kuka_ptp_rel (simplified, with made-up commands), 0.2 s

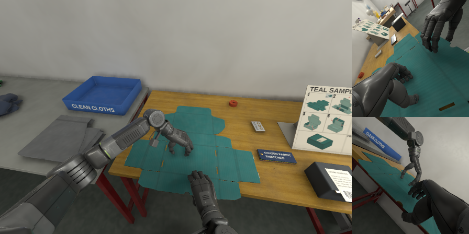R joints 16 33 -72 127 -40 -64 69, 351 -19 10, 52 17 -84, 80 26 54, 50, tips 15 14 125, 21 79 125, 4 80 125, -12 80 121, -28 82 110. L joints 54 23 -53 79 79 -73 -50, 497 48 17, 0 0 -100, -3 100 0, 45, tips 15 -16 124, 21 -76 125, 4 -76 125, -12 -77 122, -27 -79 109. Torso joints 269. Base. Head 7 38. Camera 105 11 586, 74 10 -66, 13 -99 -1

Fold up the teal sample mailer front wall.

R: PTP_REL {A1 0.69, A2 -1.11, A3 1.23, A4 1.96, A5 1.74, A6 -3.12, A7 -2.30}
R: GRIP(50.7)
L: GRIP(42.9)
